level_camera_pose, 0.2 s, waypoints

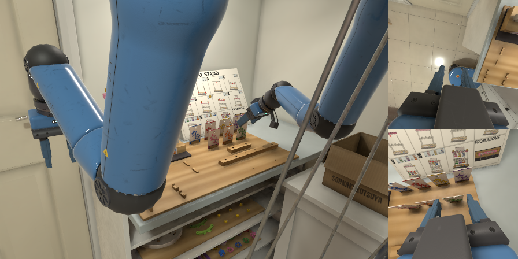R 230 381 1055, -39 72 57, 82 0 57, 64. L -308 304 558, -8 99 8, 82 2 57, 42. Base. Camera 483, 1 37 93, 100 -2 0
R558595514461572557582500557064 L423576389492599508582502557042 B500500500

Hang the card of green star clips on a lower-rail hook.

R557598515460572557582500557064
